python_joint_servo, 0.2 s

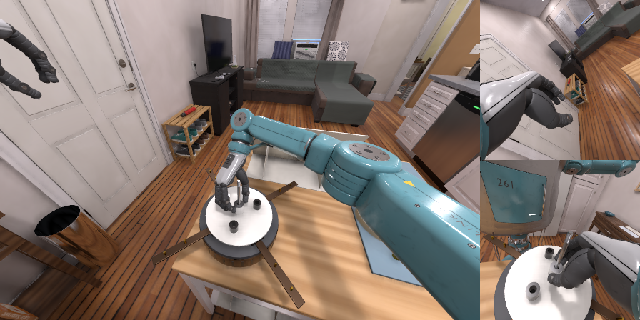R joints 94 -1 -87 47 126 -103 -67, 444 4 171, -34 -27 -90, -63 78 1, 30, tips 15 24 124, 21 69 125, 4 69 126. L joints 130 75 -77 109 78 -82 36, 508 387 463, 34 1 -94, -94 -5 -34, 33, tips 15 -23 124, 21 -71 125, 4 -71 125. Torso joints 257. Base. Head 0 39. Camera 174 0 543, 78 0 -63, 0 -100 0
right.servo_j([1.646, -0.023, -1.511, 0.823, 2.196, -1.803, -1.173])
right.gripper.move(0.030)
right.move_thumb(0.015, 0.024, 0.124)
right.move_index(0.021, 0.069, 0.125)
right.move_middle(0.004, 0.069, 0.126)
left.servo_j([2.274, 1.307, -1.337, 1.900, 1.357, -1.432, 0.632])
left.gripper.move(0.033)
left.move_thumb(0.015, -0.023, 0.124)
left.move_index(0.021, -0.071, 0.125)
left.move_middle(0.004, -0.071, 0.125)
torso.move(0.257)
base.move(0.000, 0.000, 0.000)
head.move(0.000, 0.681)

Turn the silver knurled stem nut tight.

right.servo_j([1.646, -0.022, -1.512, 0.826, 2.195, -1.801, -1.170])
right.gripper.move(0.021)
right.move_thumb(0.016, 0.029, 0.124)
right.move_index(0.021, 0.064, 0.125)
right.move_middle(0.004, 0.063, 0.126)
left.move_thumb(0.015, -0.022, 0.125)
head.move(-0.001, 0.682)
